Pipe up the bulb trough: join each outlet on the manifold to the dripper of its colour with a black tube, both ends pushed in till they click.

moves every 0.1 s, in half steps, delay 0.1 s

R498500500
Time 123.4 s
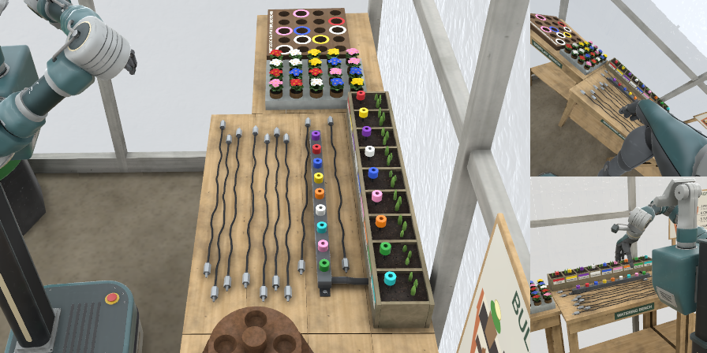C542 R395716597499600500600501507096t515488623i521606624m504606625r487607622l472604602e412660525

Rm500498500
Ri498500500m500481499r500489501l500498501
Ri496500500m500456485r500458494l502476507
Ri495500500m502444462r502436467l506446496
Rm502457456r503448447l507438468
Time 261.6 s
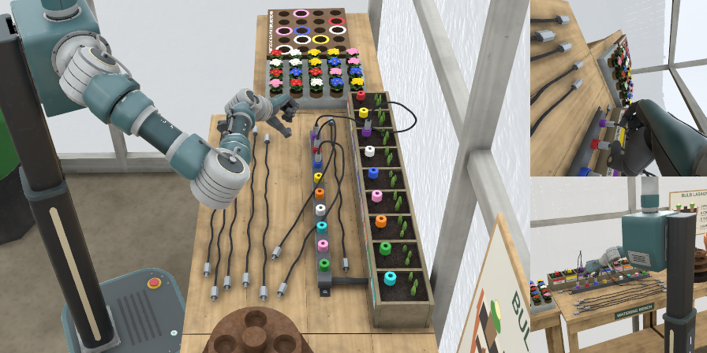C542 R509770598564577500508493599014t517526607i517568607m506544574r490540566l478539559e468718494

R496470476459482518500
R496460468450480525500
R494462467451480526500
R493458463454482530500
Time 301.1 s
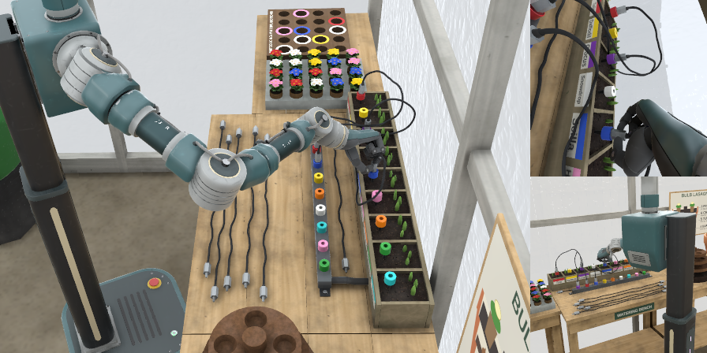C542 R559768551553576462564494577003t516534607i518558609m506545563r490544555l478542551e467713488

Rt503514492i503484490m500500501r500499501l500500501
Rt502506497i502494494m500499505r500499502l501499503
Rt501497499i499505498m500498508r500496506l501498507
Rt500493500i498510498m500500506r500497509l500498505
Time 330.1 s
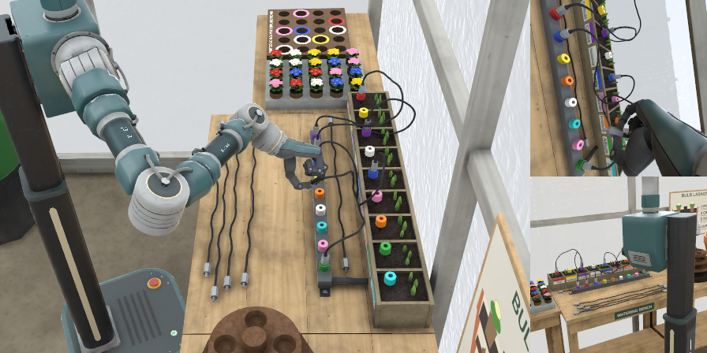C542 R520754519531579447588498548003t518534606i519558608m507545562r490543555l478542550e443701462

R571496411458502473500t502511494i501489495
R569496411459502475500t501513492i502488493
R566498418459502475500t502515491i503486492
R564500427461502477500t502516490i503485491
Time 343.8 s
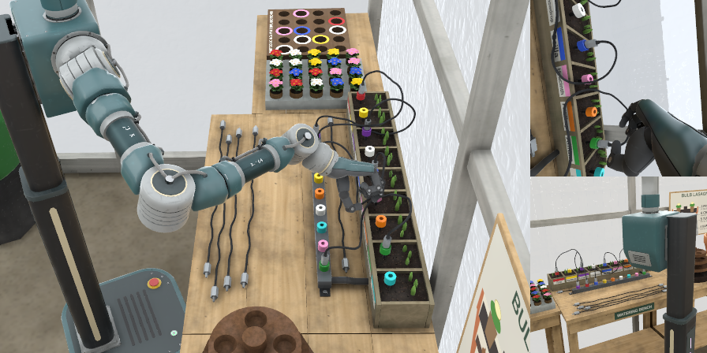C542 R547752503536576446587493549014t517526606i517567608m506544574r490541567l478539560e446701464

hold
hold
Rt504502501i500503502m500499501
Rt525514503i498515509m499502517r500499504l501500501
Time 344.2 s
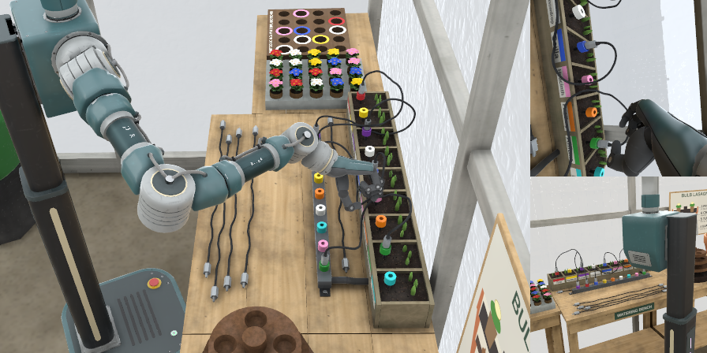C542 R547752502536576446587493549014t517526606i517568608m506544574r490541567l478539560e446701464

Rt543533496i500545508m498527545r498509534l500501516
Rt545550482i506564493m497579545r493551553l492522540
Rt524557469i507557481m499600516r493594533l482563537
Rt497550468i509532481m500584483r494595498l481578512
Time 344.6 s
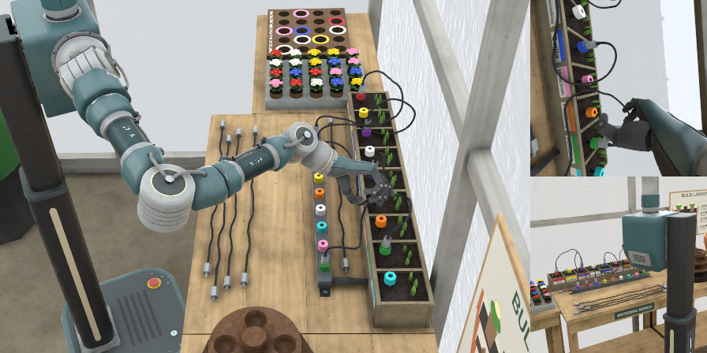C542 R547752502536576446587493549020t559554605i517610617m504569620r488549601l479540578e446701464

Rt488531479i506511491r499559477l485559489
Rt492512492i504501500m501511489l495524486
Rt496498504i503493507m500478515r500495504l498504496
Rt494489513i502481516m500420518r503447522l502482510
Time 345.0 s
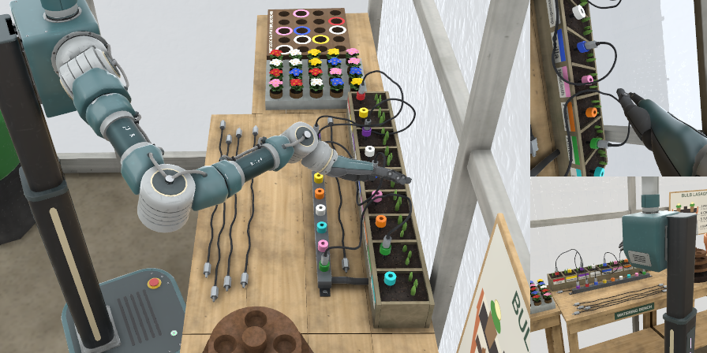C542 R547752502536576446587493549029t559603574i526641600m504651605r483643599l458617590e446701464

Rt485482518i502476517m501393480r506403499l513439508
Rt477480515i502481512m501417443r507408457l520422475
Rt480485511r506446442l515441457
Rt489494503i500493504l509480459
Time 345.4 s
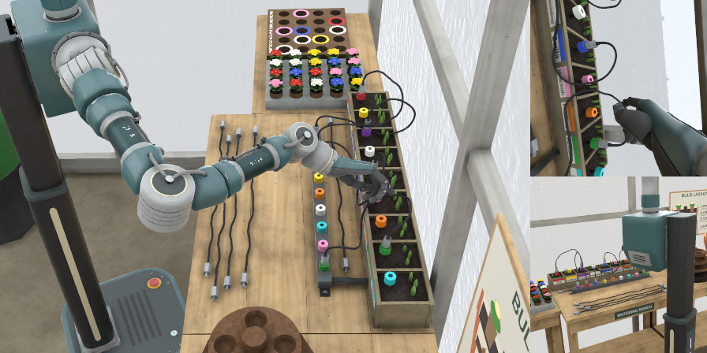C542 R547752502536576446587493549000t544586592i529618617m505544593r488549602l469558598e446701464

Rt497497500i499494503m500500492r500499487l503499483
Rt500499500r500501494l501501494
R493494529504500501500t500498500r500501495l500500496
R486488578512502505500t500499500
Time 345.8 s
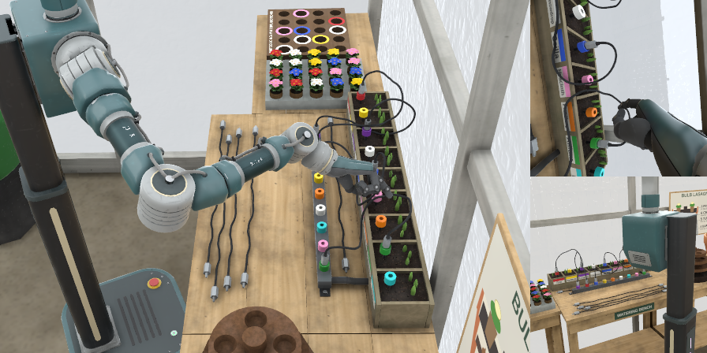C542 R547752502536576446587493549000t533579595i529611621m505540564r490537562l478537558e446701464

R481484616519506510500
R478486627521506511500t499500499
R478488627521506511500e544552561
R477492623521506511500
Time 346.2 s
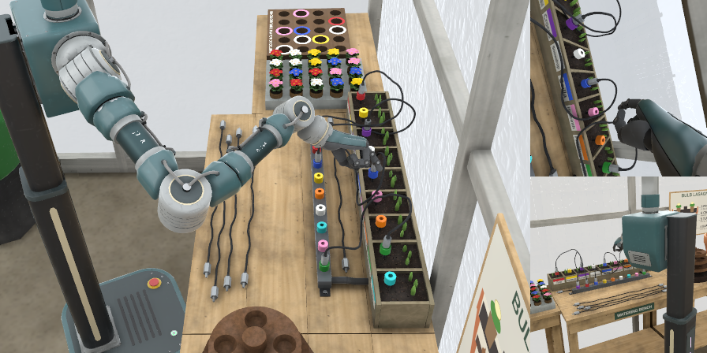C542 R543750526529585456589493544000t533578595i528610621m505540564r490537559l478537554e452712472

R477496623521506511500
R477504625523506511500
R479506625523506511500
R479508625521506511500
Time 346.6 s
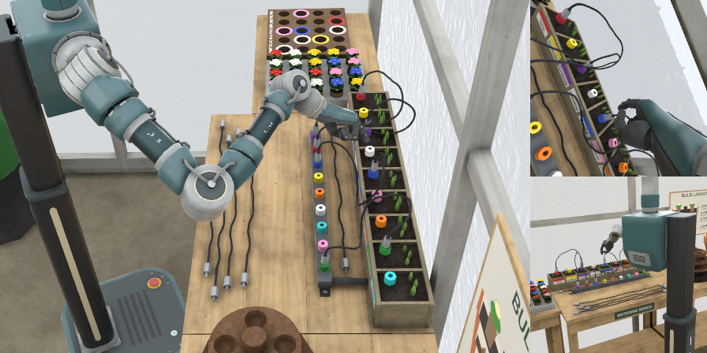C542 R538750553519593470592493539000t532578594i528610621m505540564r490537559l478537554e461722488

R477508623521506511500
R477510625521506509500
R479512623521506509500
R477516623521506511500e513522587
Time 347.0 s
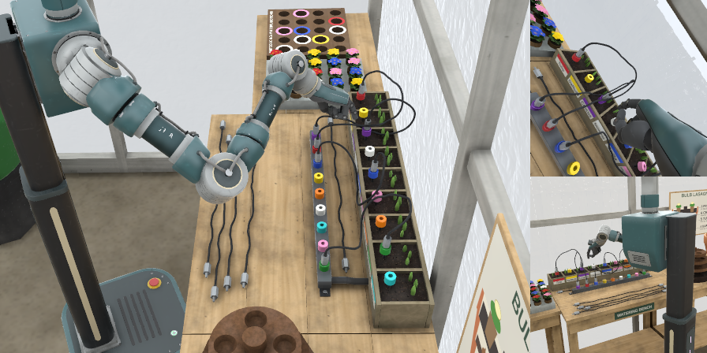C542 R535752576512598482594495534000t532578594i528610621m505540564r490537559l478537554e467730507

R477520623523506511500e506518585
R478524621523506509500
R480530618523506509500
R480536612521506511500
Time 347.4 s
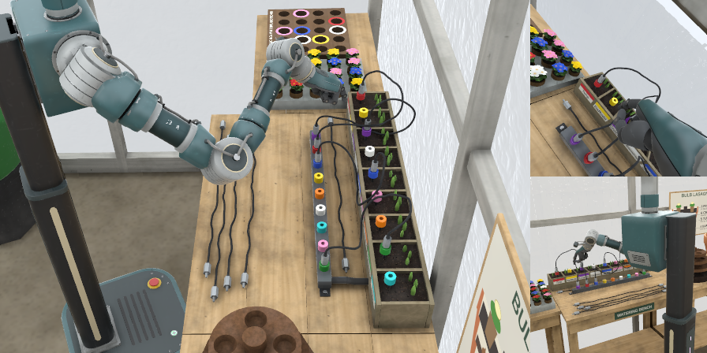C542 R530757606503600499596498529000t532578594i528610621m505540564r490537559l478537554e468734526

R482542601521506509500
R484550586516504506500
R486560569509502504500
R489566554
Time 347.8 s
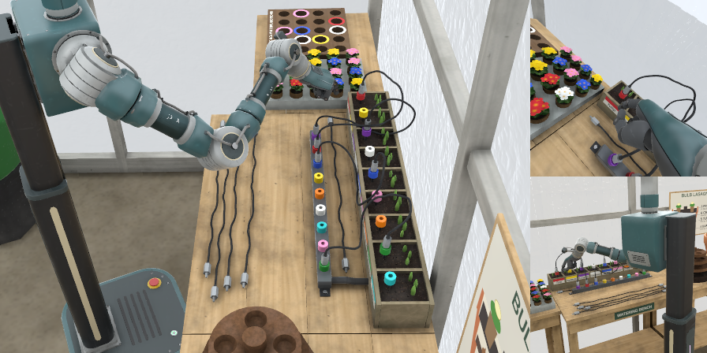C542 R526767626496599512597501525000t532578594i528610621m505540564r490537559l478537554e465738542

R491554537
R494528516
hold
hold
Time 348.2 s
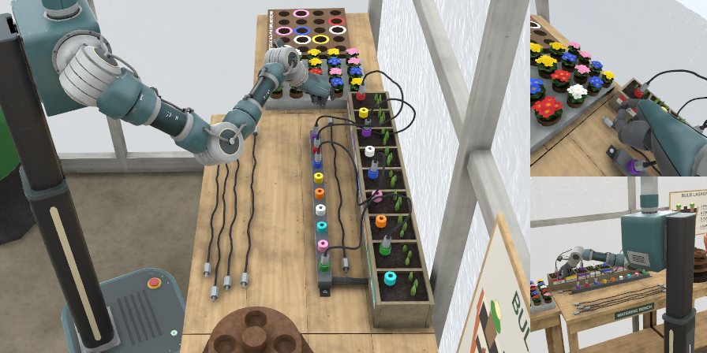C542 R525776633496599512597501525000t532578594i528610621m505540564r490537559l478537554e462740548

hold
hold
R504524501
R510550500
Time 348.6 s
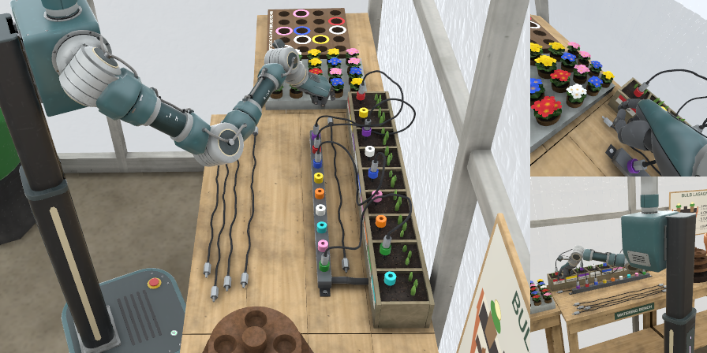C542 R525777632496599513597500525000t532578594i528610621m505540564r490537559l478537554e462740548

R512562497e497504503
R510554500
R506542499
R500532502
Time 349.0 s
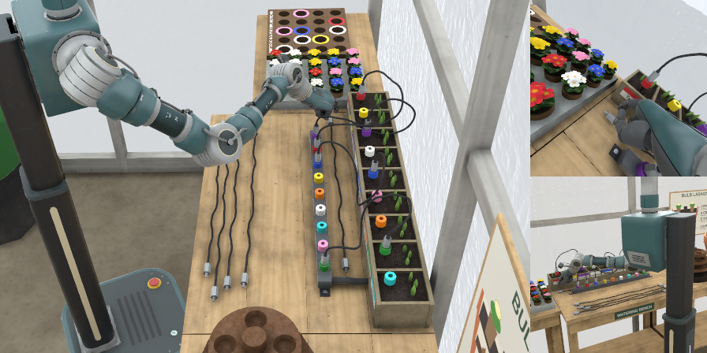C542 R528788632496599512597501525000t532578594i528610621m505540564r490537559l478537554e461741549

R500526502
R498524500
R492520500
R484514500
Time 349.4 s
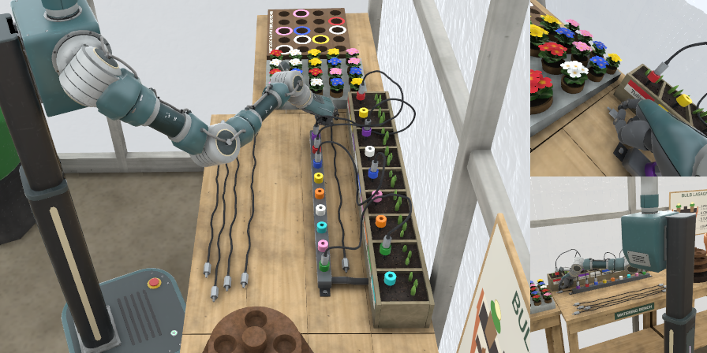C542 R528794632496599513597501525000t532578594i528610621m505540564r490537559l478537554e460742550

R476508502
R471502501
R467500500
R467496500i500498501
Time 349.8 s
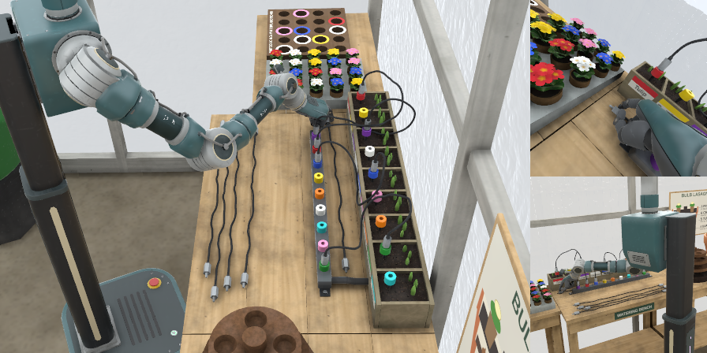C542 R523796632496599513597500525000t532578594i528611621m505540564r490537559l478537554e458744549

R477476499500500500500
R488454501
R496438501
R496434501e519484495
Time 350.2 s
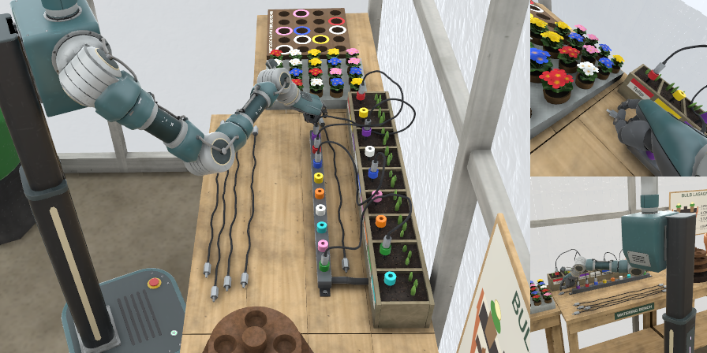C542 R520790632496599513597500525000t532578594i528609621m505540564r490537559l478537554e456746547

R498432500
R498436500
R496460501
R496484501
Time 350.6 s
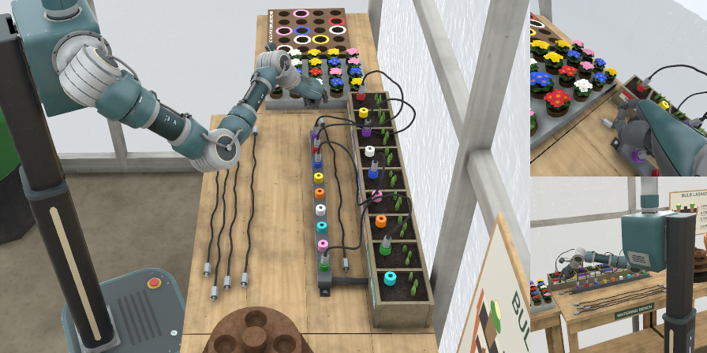C542 R520777632496599513597500525000t532578594i528609621m505540564r490537559l478537554e460743546

hold
hold
hold
Rt500493508i498500500
Rt497472524i494499501m501501503r500501501
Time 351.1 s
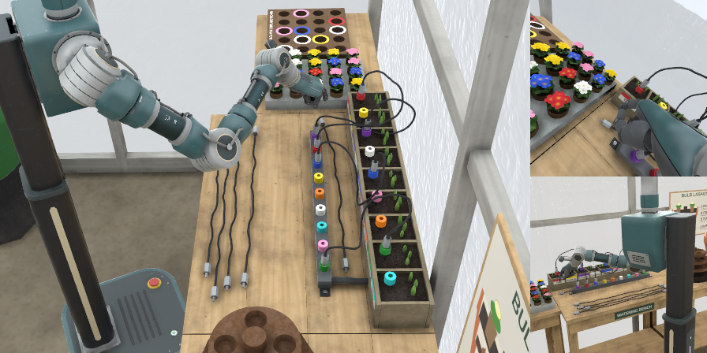C542 R520776632496599513597500525000t532578594i528609621m505540564r490537559l478537554e460743546

Rt490441532i489497502m501501505r500500502l501500501
Rt487425522i490496502m501503508r500501504l501500502
Rt486435506i493497501m500502506r500503507l501501504
Rt490460497m500502505
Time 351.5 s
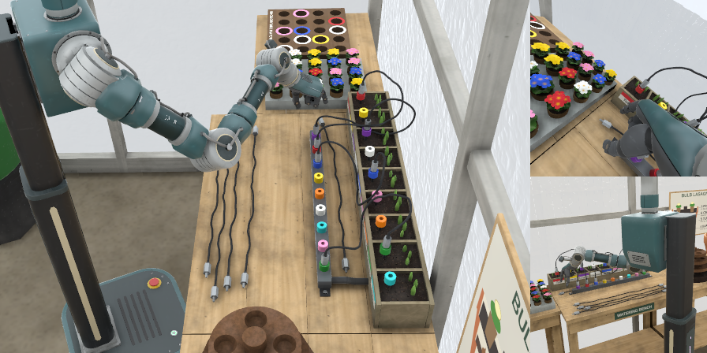C542 R520776632496599513597500525044t523515627i517607623m506542570r490538561l478537556e460743546

Rm500501503
hold
Rl500501501
R502504501504504499500t500507501i500490502
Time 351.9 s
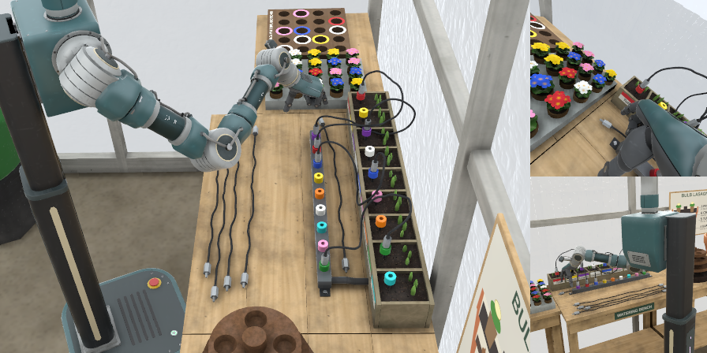C542 R520776632496599513597500525072t515488623i516606623m506543574r490541566l479538559e460743546

R522520499515516501500t500513502i499484502
R540536496528528504500t500515500i499483496
R550544494532534505500t500513495i500487490
R546542493530532503500t500510490i501488483
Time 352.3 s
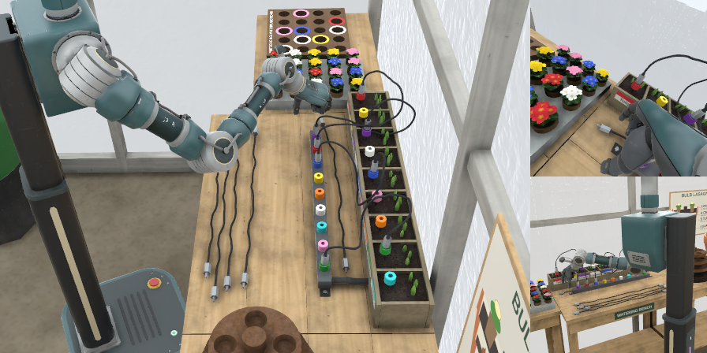C542 R526781632497596526599500512049t515502624i515588623m506543574r490541566l478539559e459744546

R526524498519518502500t501512484i502489487
R506506501508506500500t500510486i501489492
Rt501512491i501490498
Rt501510497i501495500
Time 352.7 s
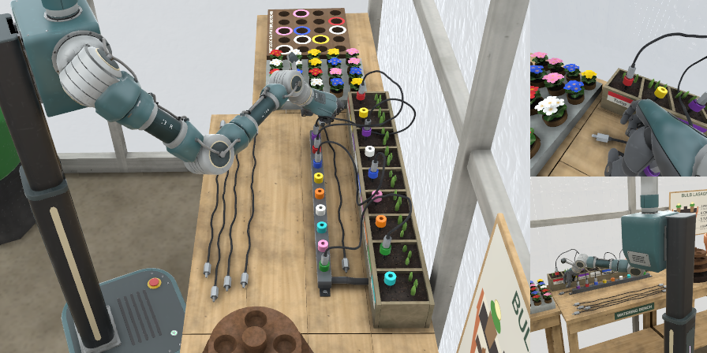C542 R531786632499593538600501500027t516516608i516573608m506543574r490541566l478539559e456746547

Rt501505499i501496500
R498500500i500498500
hold
R498498500t500501500
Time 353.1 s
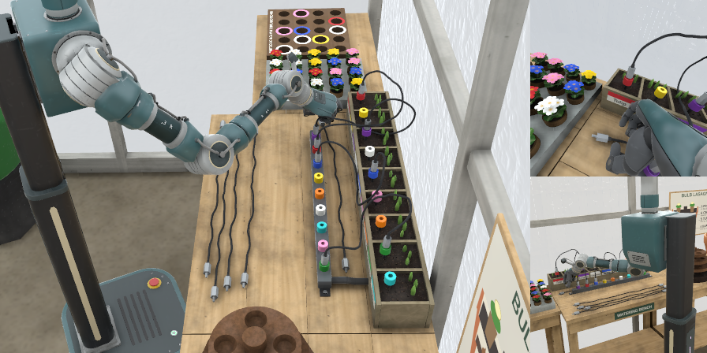C542 R531786632500593537600500500018t517523606i517568608m506543574r490541566l478539559e456746547

Ri500498500
Rt500508498i501491497m500500498r500500498l501500498
R498498500t500501500i500499500m500501500r500499500l501500500
Rt500501500i499502500
R500510508498492499500i499505501m500500501r500500501
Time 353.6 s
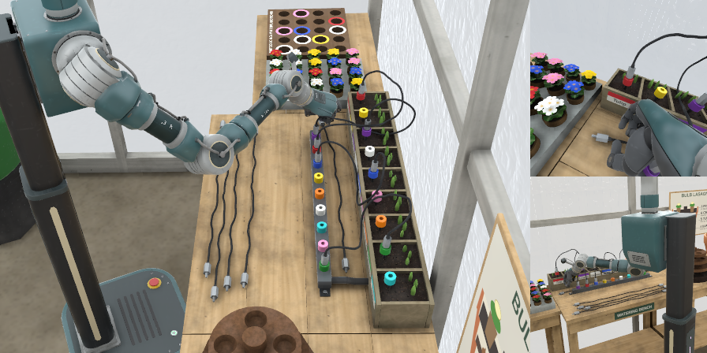C542 R531786632500593537600500500010t517528605i518563606m506543573r490540565l479539558e456746547

R501528522494480499500l500500501
R501540531494472499500
R501542531494472499500
R499538521496480499500
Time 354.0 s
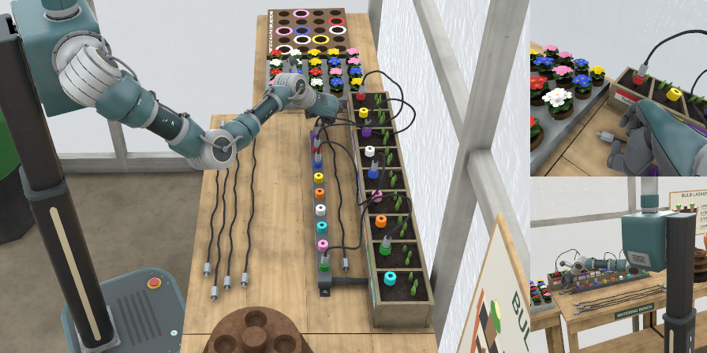C542 R532791635496594534599500512014t517526606i517568607m506543574r490540566l479539560e458744550

R498532511
R496528501
R496524501
R496516501
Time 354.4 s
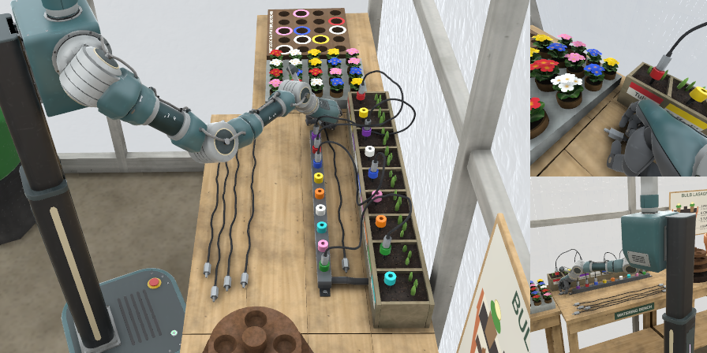C542 R532798638493595532598500521014t517526606i517568607m506543574r490540566l479539560e458743553

hold
hold
Rt500503501i500497501
R498500500500498500500t500504501i500496501
Ri500495500
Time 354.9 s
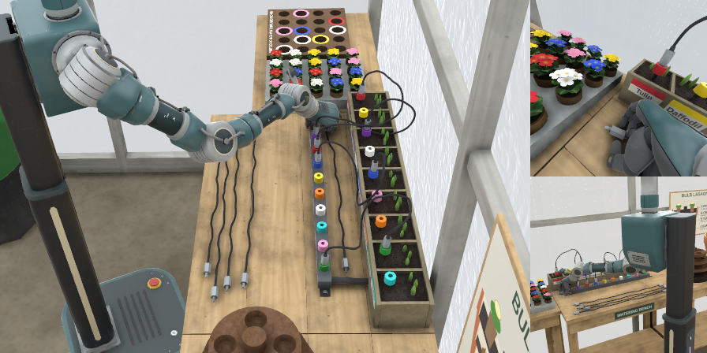C542 R532800638493595532598500521014t517526606i517567607m506543574r490540566l479539560e458743554

Rt501503500i501495500
R498500500500498498500t500502500i501495500
Rt500502500i501495500
R498500500500498500500t499503500i500495500
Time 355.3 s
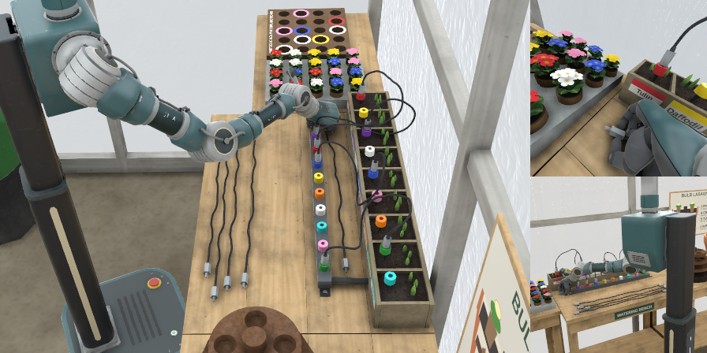C542 R532800638493595532597500522007t518530606i518561608m506543574r490540566l479539560e458743554

R496498501t500502499i500497498r500500499
R496488499t501510495i502490494m500500498r500500497l500500498
R498474499t502516491i503485490m500500497l501500497
R500454490t501511494i502490494m500500497r500500497e514492480
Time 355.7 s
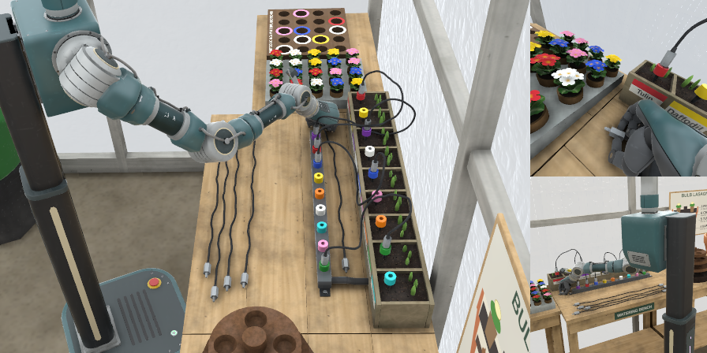C542 R532800638492595532597500523004t518532606i518559607m506543574r490540566l479539559e458743553

R502442481t501509496i500493498m500500497r500500497l501501497
R504438474t501509496i500492497m500500497r500500497
R503442477500498500500i501492497m500500497r500500497l500500498
R501462485m500500497r500500497l500500498
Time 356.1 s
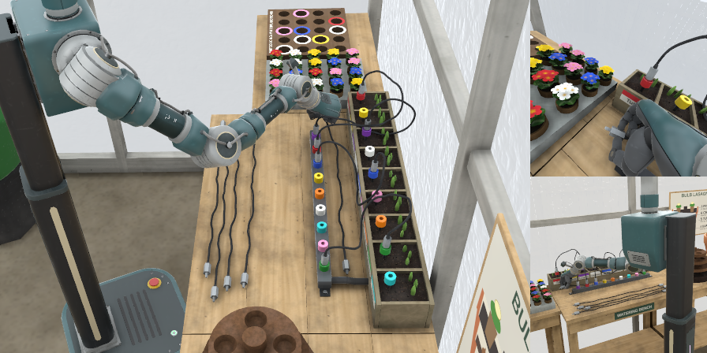C542 R532789634492595532597500523003t518533606i518558607m506543569r490540562l479540556e461742547

Rt501508495m500500497l500500498
Rm500500497r500501497l500501498
hold
Rm500501498l500501498
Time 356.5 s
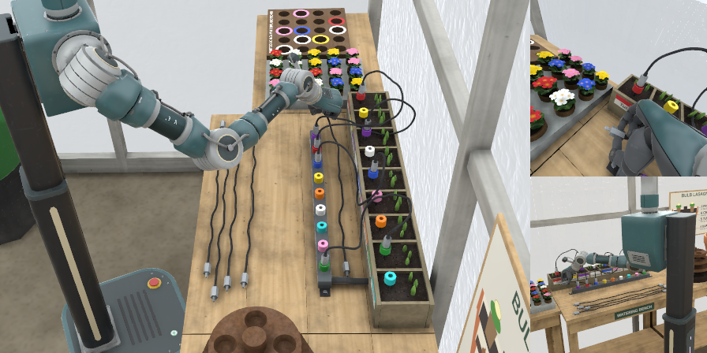C542 R533784632492595532597500524003t518533606i518558607m506543566r490540559l479540553e462741545

R493488504498498499500m500501498r499501499
R477450516490488492500
R460412528484476483500
R451392535479470480500t501509494m500501499r500501499l500501499
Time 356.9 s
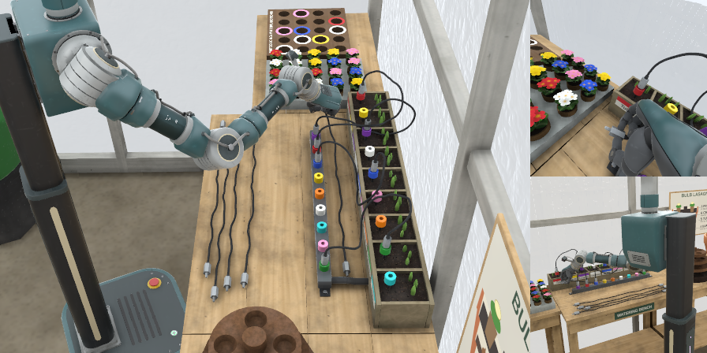C542 R531781633493596529596499527003t518533606i518558607m506544563r490542557l478541551e462741545

R450394533477470481500t501511493i502489495
R453392534479470482500t501513492i502488494r500501499e534456521
R451396535479470482500t502515491i503486493e533452525
R447398536479470482500t502517490i503484491e529450534
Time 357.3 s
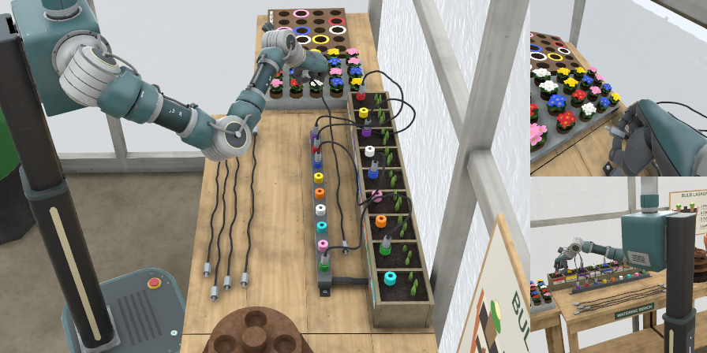C542 R523761639501599515589492545003t518533606i518558607m506545562r490542556l478542551e468734548

R442402541479470482500t503518489i504483490e525448541
R433412547479470482500t502518489
R428422551477470481500
R419430557477470481500t502516491i503485492r500501500
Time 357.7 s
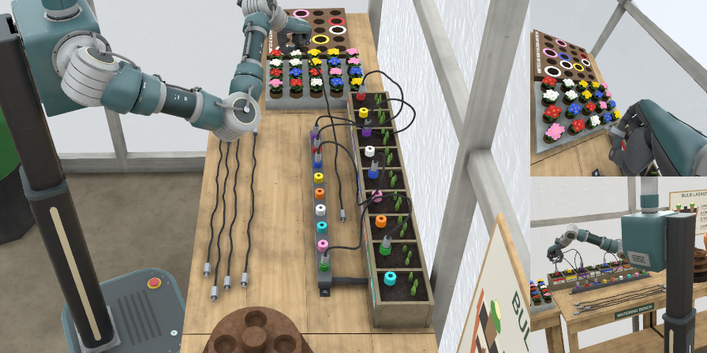C542 R511738648514599500574490567003t518534606i518558607m506545562r490543556l478542550e473724556

R416434560479470482500t501514492i502487493
R412438563479470482500t501509495i502491496m500500499r500501499e496442567
R412440563479470482500t501508495i500492496e503418561
R417442557479470482500e507394554
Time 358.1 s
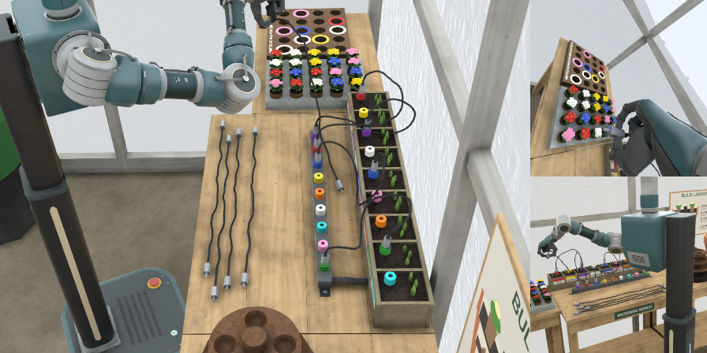C542 R495724660528595489556493583002t517534606i524557608m506545562r490543556l478542550e473713569

R426442551481472482500t502509495i499491496m500500501e503386547
R440442539485478487500t502511494i501489495e497392538
R454444530490484492500t502513492i502487493e493406529
R473444517t502515491i503486492
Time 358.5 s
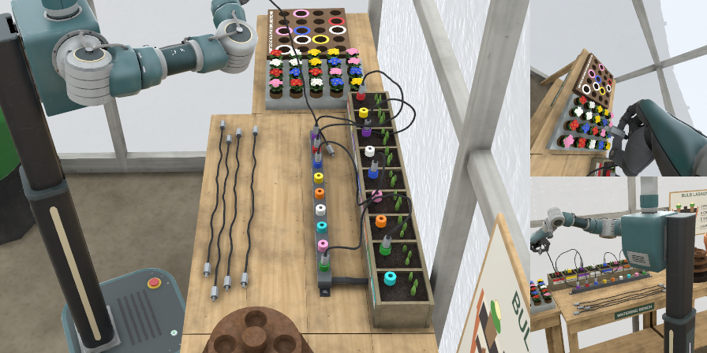C542 R481712671542589483538499592003t518534606i519558608m506545562r490544555l478542550e474690580

R485446508t501510494i501490495m500500499
R492448502t501508496i501492497e498430499
R496446499e500414490
R499442496t501509495i502491496m500500501e496424491
